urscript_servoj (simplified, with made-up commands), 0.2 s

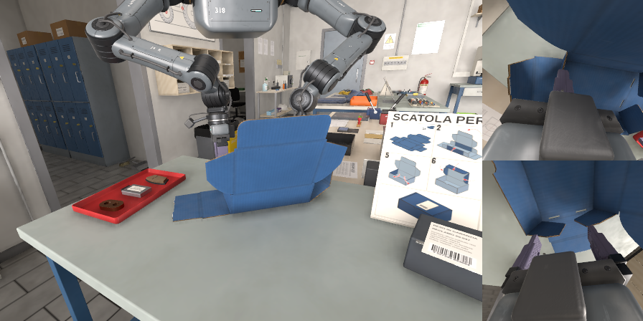R joints 47 34 -89 100 -63 -45 54, 357 -132 120, 14 1 -99, 99 0 14, 94. L joints 50 29 -93 86 -50 -43 132, 443 118 99, 27 -1 -96, 0 -100 1, 0. Torso joints 645. Base. Camera 1039 -203 377, -92 18 -35, 20 98 -4
right: servoj([0.8166, 0.6002, -1.5582, 1.7452, -1.1052, -0.7833, 0.9392])
right: rq_move(0)
left: servoj([0.8772, 0.5023, -1.6147, 1.5095, -0.8655, -0.7584, 2.3026])
left: rq_move(255)
set_torso([0.645])
set_base([0.000, 0.000, 0.0000])

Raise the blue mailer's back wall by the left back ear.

right: servoj([0.8153, 0.6009, -1.5597, 1.7359, -1.0947, -0.7805, 0.9263])
left: servoj([0.8686, 0.4945, -1.6326, 1.4806, -0.8170, -0.7561, 2.2739])
set_torso([0.644])
set_base([0.000, 0.000, -0.0002])
